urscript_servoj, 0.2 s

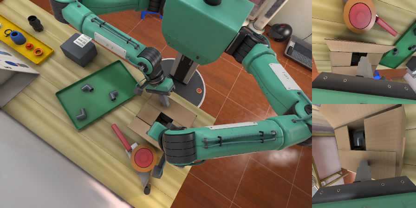R joints 102 28 -91 119 90 -53 93, 467 75 111, 14 58 -80, 9 -81 -58, 0. L joints 115 31 -104 83 130 -88 50, 607 118 174, -21 -27 -94, 4 -96 27, 0. Torso joints 449. Base. Camera 751 117 767, -37 -11 -92, -54 83 12
servoj([1.7784, 0.4808, -1.5899, 2.0827, 1.5766, -0.9308, 1.6169]) # right
rq_move(255) # right
servoj([2.0031, 0.5455, -1.8180, 1.4452, 2.2728, -1.5319, 0.8740]) # left
rq_move(255) # left
set_torso([0.449])
set_base([0.000, 0.000, 0.0000])

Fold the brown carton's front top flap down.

servoj([1.7773, 0.4769, -1.5965, 2.0819, 1.5683, -0.9334, 1.6214]) # right
servoj([1.9422, 0.5605, -1.7776, 1.3287, 2.3121, -1.4773, 0.7720]) # left
